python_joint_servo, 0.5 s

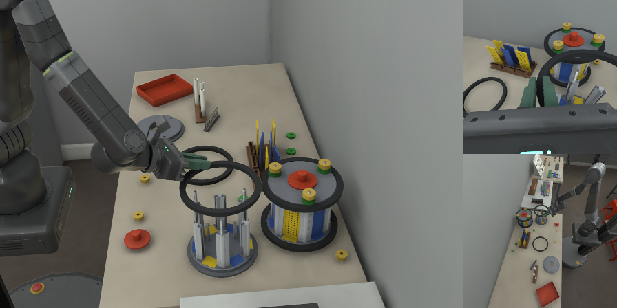R joints 29 32 108 100 46 44, 534 -67 205, 82 37 -45, 41 -91 0, 11. Torso joints 445. Base. Camera 545 -994 903, 5 81 -59, 100 -7 -2
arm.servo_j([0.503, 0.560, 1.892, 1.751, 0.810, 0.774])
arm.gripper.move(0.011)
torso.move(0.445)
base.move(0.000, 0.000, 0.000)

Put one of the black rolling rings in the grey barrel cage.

arm.servo_j([0.534, 0.583, 1.895, 1.771, 0.821, 0.740])
arm.gripper.move(0.000)
